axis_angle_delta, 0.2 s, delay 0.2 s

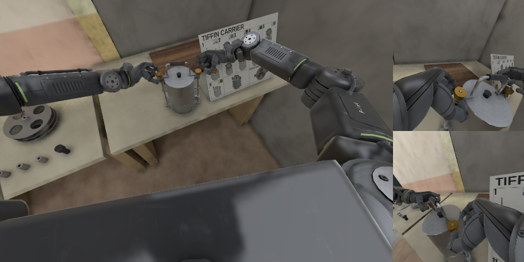R 598 -112 203, -40 74 -54, 88 47 0, 18, tips 14 18 91, 14 61 92, 5 36 62, -8 34 55, -18 33 50. L 605 52 193, -2 -84 -55, -100 2 0, 19, tips 13 -17 90, 14 -61 91, 5 -37 63, -8 -34 56, -18 -33 50. Base. Camera 118 -11 616, 45 -8 -89, -17 -98 0

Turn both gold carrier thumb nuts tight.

right position: -0.2 0.3 -0.2; rotation: 0.03 0.09 1.00 2.0; gripper: 1.9; thumb: 0.0 0.0 0.0; index: 0.0 0.0 0.0; middle: 0.0 0.0 0.0; ring: 0.0 0.0 0.0; little: 0.0 0.0 0.0
left position: 0.0 0.0 0.0; thumb: 0.0 0.0 0.0; index: 0.0 0.0 0.0; middle: 0.0 0.0 0.0; ring: 0.0 0.0 0.0; little: 0.1 0.0 -0.1
base: 0.0 0.0 0.0
